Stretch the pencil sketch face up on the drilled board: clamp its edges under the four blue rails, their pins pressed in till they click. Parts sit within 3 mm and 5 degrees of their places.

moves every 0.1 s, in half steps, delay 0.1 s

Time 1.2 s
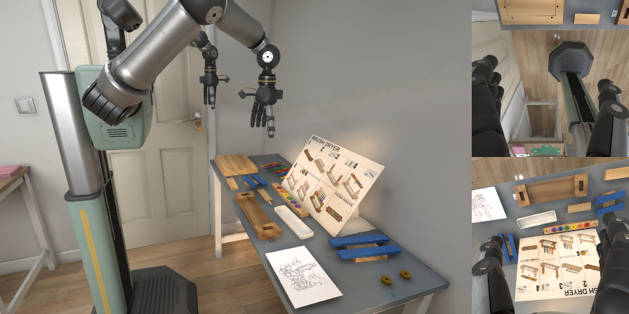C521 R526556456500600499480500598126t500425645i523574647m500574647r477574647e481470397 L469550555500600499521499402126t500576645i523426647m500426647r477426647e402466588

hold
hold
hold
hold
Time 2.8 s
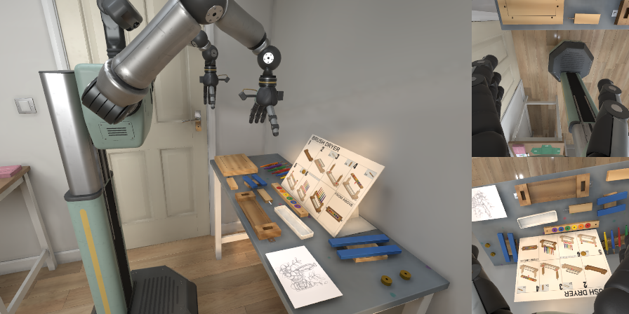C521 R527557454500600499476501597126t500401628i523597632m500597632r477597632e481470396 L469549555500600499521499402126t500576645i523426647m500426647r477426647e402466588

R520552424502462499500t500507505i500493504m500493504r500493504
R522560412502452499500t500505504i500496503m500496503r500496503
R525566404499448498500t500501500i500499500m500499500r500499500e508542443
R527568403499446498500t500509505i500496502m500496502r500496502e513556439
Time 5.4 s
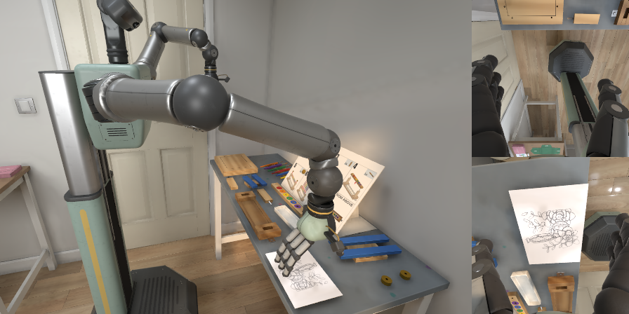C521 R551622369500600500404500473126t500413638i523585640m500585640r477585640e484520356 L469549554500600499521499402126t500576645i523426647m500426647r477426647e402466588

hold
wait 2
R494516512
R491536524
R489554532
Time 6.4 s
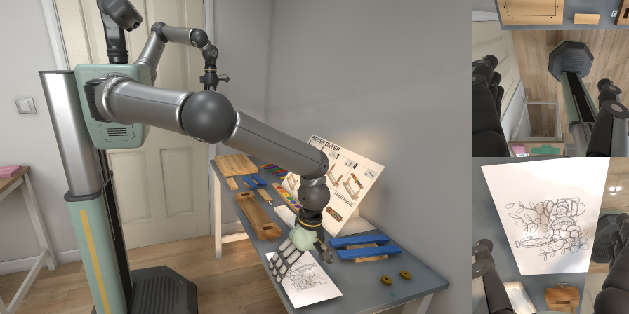C521 R549638377500600500404500472126t500413638i523585640m500585640r477585640e486526360 L469549554500600499521499402126t500576645i523426647m500426647r477426647e402466588

R496522506
R497516504
R497514504
hold
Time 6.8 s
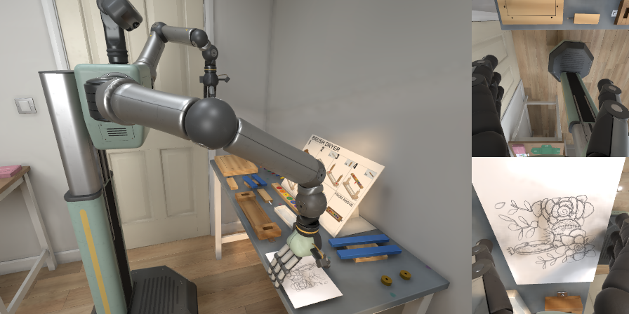C521 R548643379500600500404500472126t500413638i523585640m500585640r477585640e488530361 L469549554500600499521499402126t500576645i523426647m500426647r477426647e402466588

hold
Rt500505503i500499501m500499501r500499501
Rt500508505i500495503m500495503r500495503
Rt500511506i500492505m500492505r500492505
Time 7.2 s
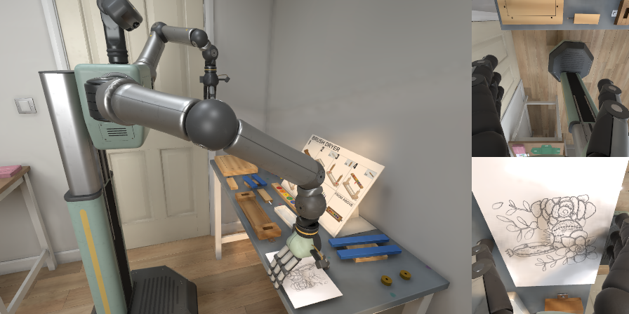C521 R548644379500600500404500472126t500414639i523585640m500585640r477585640e488530362 L469549554500600499521499402126t500576645i523426647m500426647r477426647e402466588

Rt500512505i500490506m500490506r500490506
Rt500510503i500489505m500489505r500489505
Rt500501500i500499500m500499500r500499500
Rt500510504i500496501m500497501r500497501
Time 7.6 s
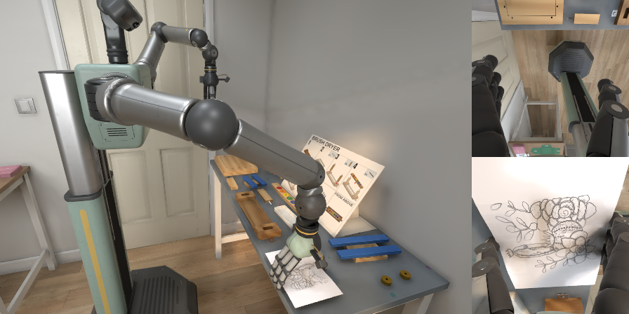C521 R548644379500600500404500472126t500423643i523577645m500577645r477576645e488530362 L469549554500600499521499402126t500576645i523426647m500426647r477426647e402466588

Rt500520507i500493502m500493502r500493502
Rt500525508i500489504m500489504r500490504
Rt500523507i500488505m500488505r500488505
R496500500t500525504i500483505m500483505r500483505
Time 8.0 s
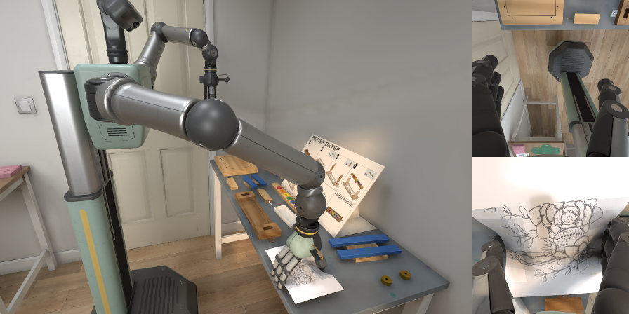C521 R548644379500600500404500472126t500430646i523574645m500574646r477574646e488530362 L469549554500600499521499402126t500576645i523426647m500426647r477426647e402466588

hold
hold
Rt500516501i500491502m500491502r500491502
Rt500513500i500492501m500492501r500493501
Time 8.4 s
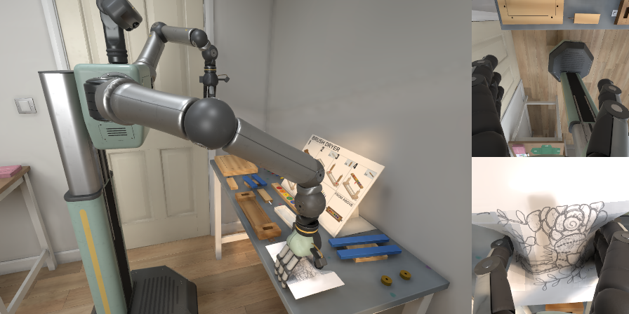C521 R548643379501600500404501472102t500443649i523563649m500563649r477563649e488530361 L469549554500600499521499402126t500576645i523426647m500426647r477426647e402466588

Rt500508499i500494500m500494500r500495500
R495506498501500502500t500503499i500498499m500498499r500498499
Rt500500499m500499499r500499499
Rt500499499i500499499r500499499
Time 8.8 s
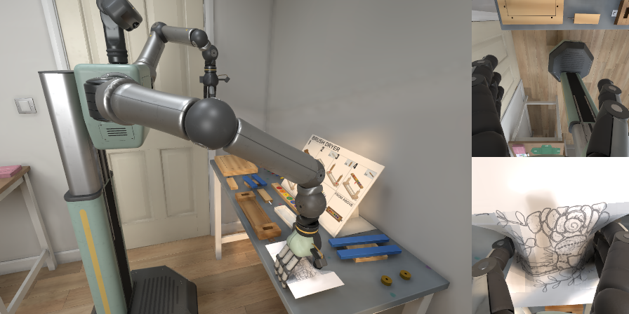C521 R548643379500600500404500472099t500444648i523561648m500561649r477561649e488530362 L469549554500600499521499402126t500576645i523426647m500426647r477426647e402466588

Rt500498498i500500499m500500499r500500499
Rt500498498m500500499r500500499
Ri500501500m500501500
Rt500500501r500501500
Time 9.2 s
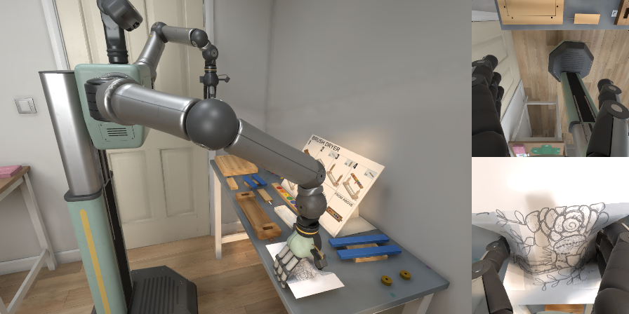C521 R548643379500600500404500472108t500438646i523563647m500563647r477563647e488530362 L469549554500600499521499402126t500576645i523426647m500426647r477426647e402466588

Rt500501501
Rm500499500
Rt500503501i500499500
Rm500499500
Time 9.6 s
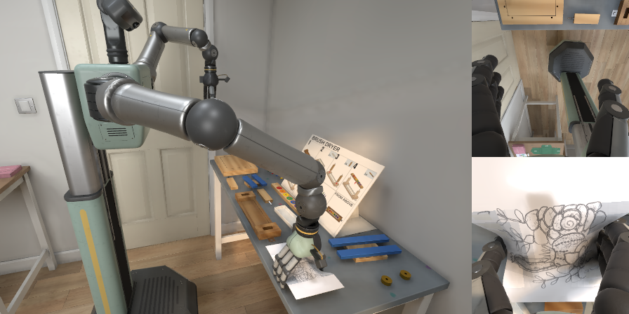C521 R548644379500600500404500472115t500433645i523565647m500565647r477566647e488530362 L469549554500600499521499402126t500576645i523426647m500426647r477426647e402466588

Ri500499500
hold
R498490501t500504501
R498478501
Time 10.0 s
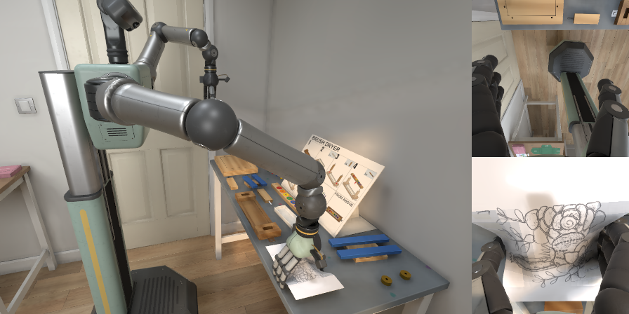C521 R548644379500600500404500472116t500432644i523566646m500566646r477566646e488530362 L469549554500600499521499402126t500576645i523426647m500426647r477426647e402466588

R500466500
R497458499
R494446512500506500500
R489438527500514500500
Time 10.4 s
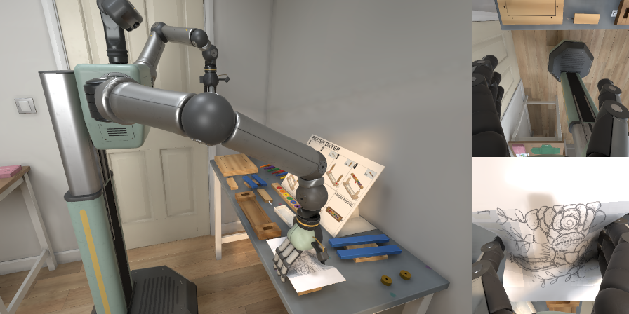C521 R548637379500600501404500472116t500432644i523566646m500566646r477566646e486527360 L469549554500600499521499402126t500576645i523426647m500426647r477426647e402466588

R483446557500520500500
R476464584498526501500e513484518
R473482601498528501500e522490527
R472492604500530500500e523498535
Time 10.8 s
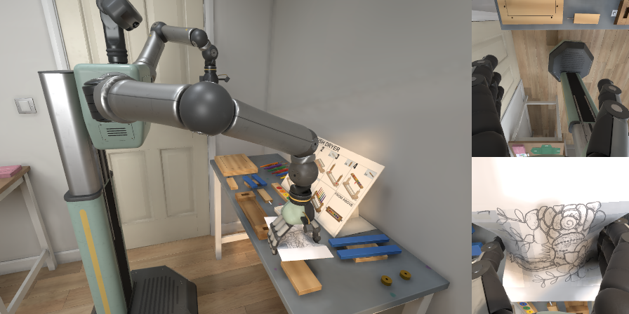C521 R544626394500600500401500489116t500432644i523566646m500566646r477566646e486522359 L469549554500600499521499402126t500576645i523426647m500426647r477426647e402466588

R468498606501530502500
R468498606501530502500
R470498605501530502500
R469500603500530500500
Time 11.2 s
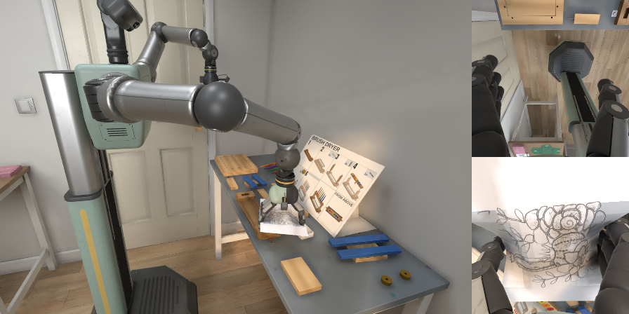C521 R538626417500600500401500512116t500432644i523566646m500566646r477566646e491523367 L469549554500600499521499402126t500576645i523426647m500426647r477426647e402466588

R469498603500530500500
R471498598503528501500
R475498587503524501500
R479498572500520500500e522502556
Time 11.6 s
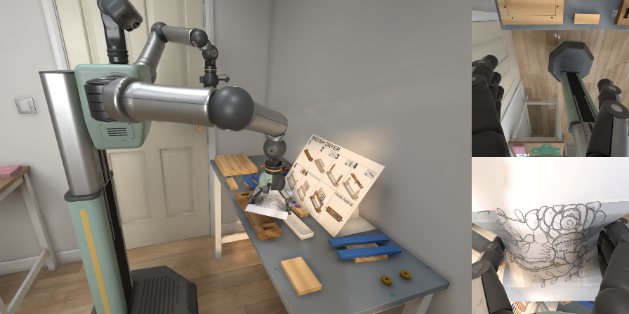C521 R532626439500600501406500533116t500432644i523566646m500566646r477566646e497526379 L469549554500600499521499402126t500576645i523426647m500426647r477426647e402466588

R484498554500512500500e516490548
R488498536500506500500e511484537
R491498518e507490519
R495498504e503494507
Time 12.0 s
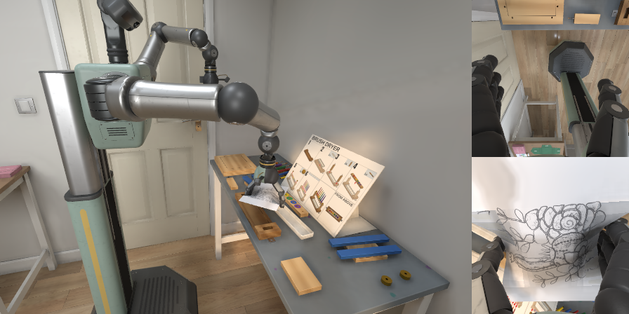C521 R529626450500600500409500541116t500432644i523566646m500566646r477566646e500524389 L469549555500600499521499402126t500576645i523426647m500426647r477426647e402466588

Re503500501
hold
hold
hold
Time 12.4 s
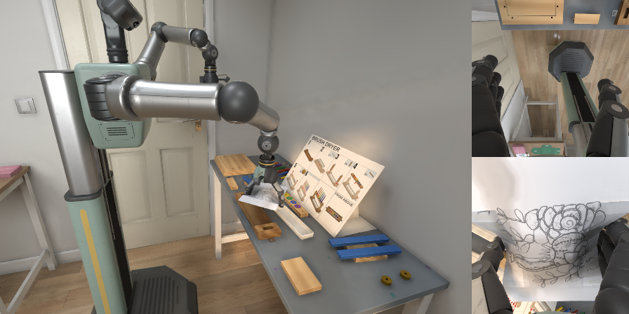C521 R529626450500600500409500541116t500432644i523566646m500566646r477566646e500524390 L469549554500600499521499402126t500576645i523426647m500426647r477426647e402466588

hold
hold
R499498498
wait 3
B501500505
B504500516
B508500528
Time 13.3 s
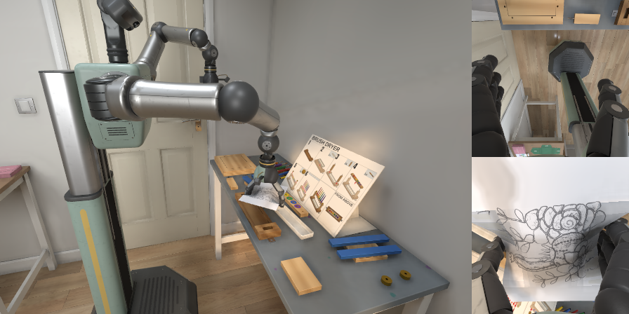C521 R529626450500600500409500541116t500432644i523566646m500566646r477566646e501524390 L469549555500600499521499402126t500576645i523426647m500426647r477426647e401466588

B511500540
B513500549
B516501558
R497498499 B517501564
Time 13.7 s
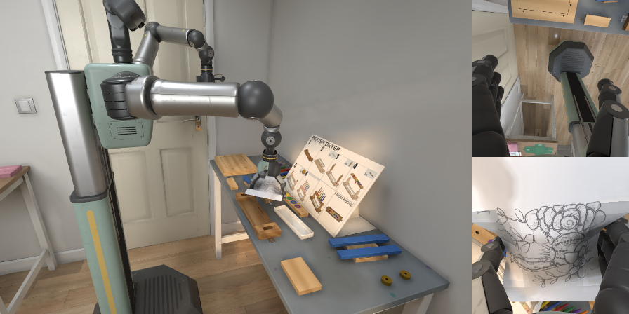C521 R534626465500600500405500532116t500432644i523566646m500566646r477566646e513524405 L463549563500600499531499405126t500576645i523426647m500426647r477426647e391466590

B519501571
B520501574
B520501576
B519501574
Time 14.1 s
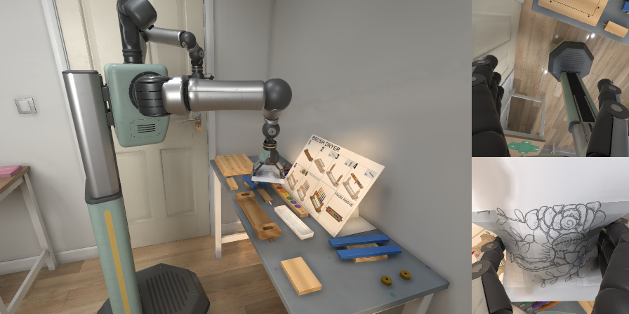C521 R538626503500600500400500509116t500432644i523566646m500566646r477566646e531524436 L446549581500600499552499415126t500576645i523426647m500426647r477426647e372466591

B519501573
B518501568
B517501563
B515501554
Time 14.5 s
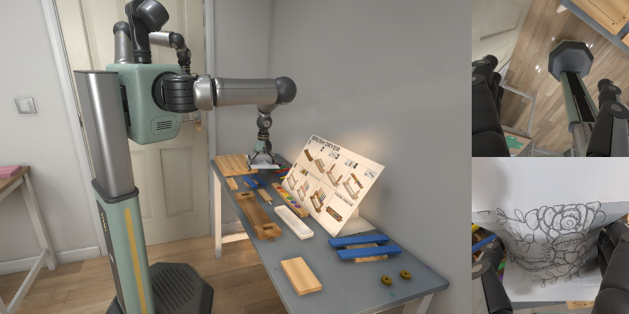C521 R535626534500600500401500489116t500432644i523566646m500566646r477566646e541524472 L430549593500600499568499427126t500576645i523426647m500426647r477426647e352466587

B512501545
B509500534
B506500523
B503500512
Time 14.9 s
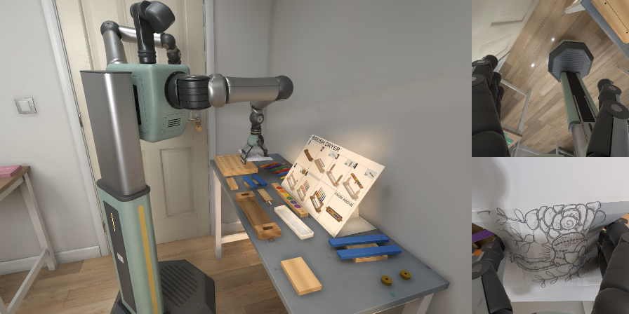C521 R527626560500600500404500472116t500432644i523566646m500566646r477566646e544524495 L413550601501600499579499439126t500576645i523426647m500426647r477426647e340466583

hold
hold
hold
hold
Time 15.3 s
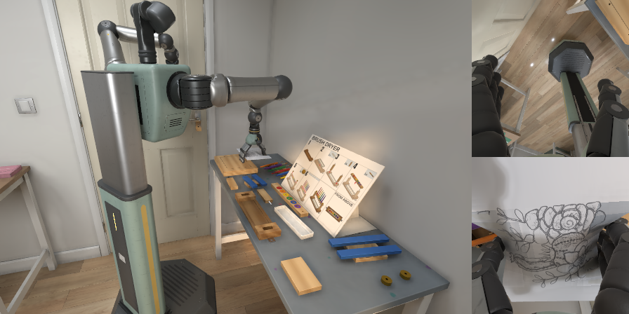C521 R526626563500600500405500470116t500432644i523566646m500566646r477566646e544524499 L411549601501600499580499441126t500576645i523426647m500426647r477426647e339466582

hold
hold
hold
hold
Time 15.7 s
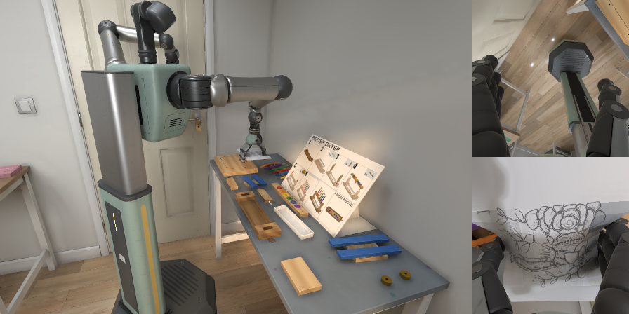C521 R526626563500600500405500470116t500432644i523566646m500566646r477566646e544524499 L411549601501600499580499441126t500576645i523426647m500426647r477426647e339466582

R505498506
R512498516
R517502523
R517506523
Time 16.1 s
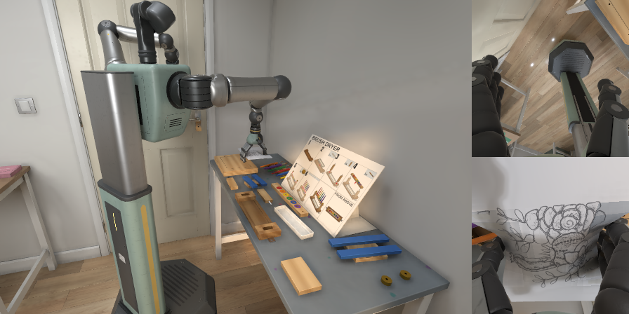C521 R528626566500600500405500470116t500432644i523566646m500566646r477566646e543524500 L411549601501600499580499441126t500576645i523426647m500426647r477426647e339466582

R512516516
R507522510
R504516503
hold
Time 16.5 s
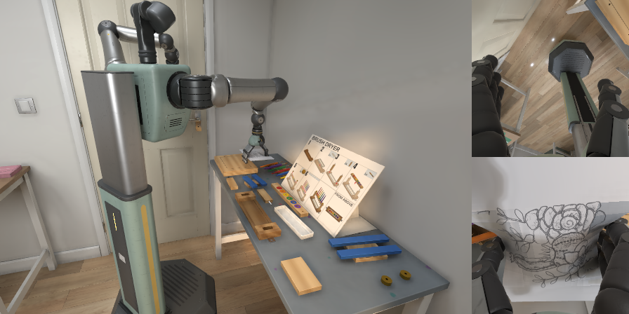C521 R530630569500600500405500470116t500432644i523566646m500566646r477566646e541526504 L411549601501600499580499441126t500576645i523426647m500426647r477426647e339466582

hold
hold
R482498504
R462500513
R441502521500502500500
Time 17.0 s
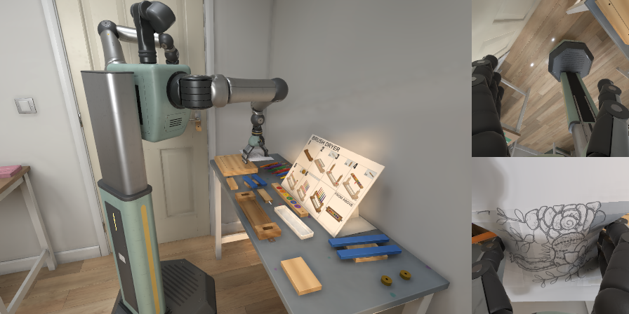C521 R529630570500600500404500470116t500432644i523566646m500566646r477566646e541527504 L411549601501600499580499441126t500576645i523426647m500426647r477426647e339466582

R428502525
R416502529499500503500
R413504530
R424506527e460508546
